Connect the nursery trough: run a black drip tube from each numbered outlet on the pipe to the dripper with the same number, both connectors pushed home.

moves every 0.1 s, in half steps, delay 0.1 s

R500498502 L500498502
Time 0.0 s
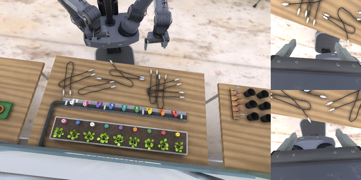C569 R452717408500600500401500486110e395657461 L539713399500600500401500486110e539660478

R500494502 L500494502
R498482502e500482500 L498482502e500484498
R498466502e500464500 L498466502e500464500
R500452502e500454500 L498452502e500454500
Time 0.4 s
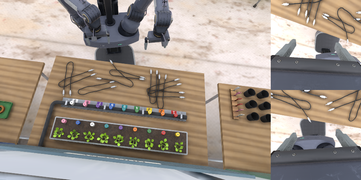C569 R452714408500600500401500486110e395656461 L538710399500600500401500486110e539659478

R499446504e500456500 L500446502e498456498
R500450502e500458500 L500448502e498458498
R498456502e500460500 L498456504e500460500
R498460502e500460500 L500460502e500460500
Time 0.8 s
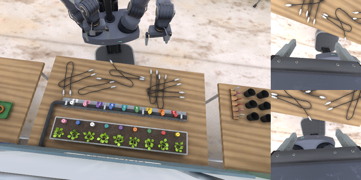C569 R452703408500600500401500486110e395646461 L538699399500600500401500486110e539649477

R500460502e500460498 L500460502e500460498
R500462502e500458498 L498460502e500458500
R500472502e500460498 L500472502e502460500
L500488502
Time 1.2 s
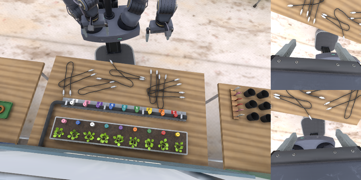C569 R452695408500600500401500486110e395637461 L538691399500600500401500486110e539640477

hold
R498500502
hold
hold
B501501499
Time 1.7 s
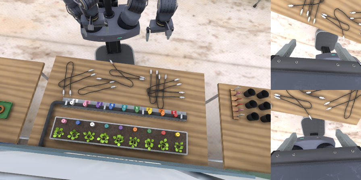C569 R452695408500600500401500486110e395635461 L539690399500600500401500486110e539637478

B504507495
B510517488
B517529481
B523538474
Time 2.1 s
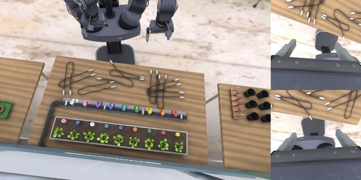C569 R453694407500600500401500488110e397635461 L539690397500600500401500488110e542637475

B528546469
B531551465
B533553463
B532552464
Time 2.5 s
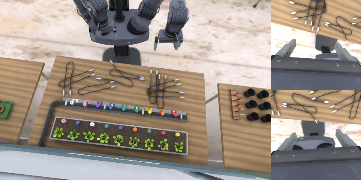C569 R466695398500600500400500496110e414635457 L551690381500600500400500497110e559637458

B530549466
B527544469
B522535475
B516528481
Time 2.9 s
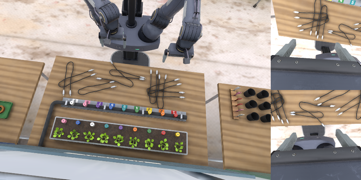C569 R479695387500600500400500507110e432635452 L561691361499600500400499507110e577637438

L496498504 B509516490
hold
hold
hold
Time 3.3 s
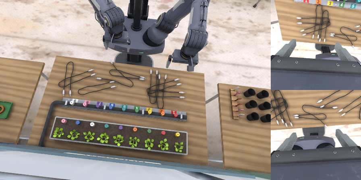C569 R483695383500600500401500511110e439635450 L564690354499600500401499511110e583637430

hold
hold
hold
hold
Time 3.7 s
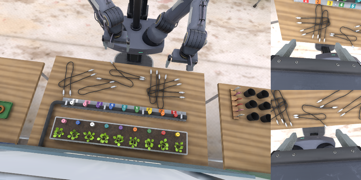C569 R482695384500600500401500510110e439635449 L564690354500600500401500511110e583637430

R476516499498506500500
R451534492496514498500
R424552487494524499500
R407566483492534499500
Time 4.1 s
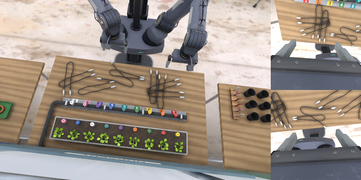C569 R477698383500600499401500515110e438635451 L564690354499600500401499511110e583637430

R399572482488542497500
R401570484487546495500
R399572484485554494500
R403572483485558492500
